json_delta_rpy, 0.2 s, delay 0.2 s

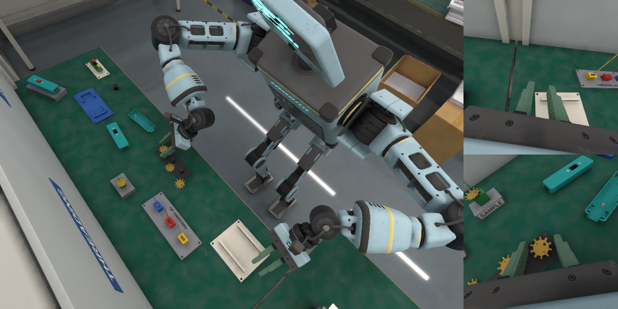R 553 -223 828, 61 -35 -71, -51 -86 -2, 47. L 586 310 922, 81 -16 -57, -20 -98 0, 24. Base. Camera 768 334 1702, -38 -37 -85, -75 66 6

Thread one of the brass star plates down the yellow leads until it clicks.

{"right": {"position": {"x": 0.4, "y": -0.4, "z": 0.6}, "rotation": {"roll": -1.3, "pitch": -3.9, "yaw": 10.6}}}
